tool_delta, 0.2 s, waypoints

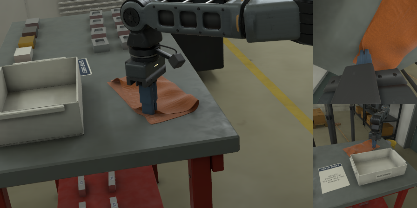R -53 470 987, -1 100 1, 47 0 88, 2. Camera 1345, -3 42 91, 100 8 0

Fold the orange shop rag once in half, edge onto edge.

R500502502500499500498
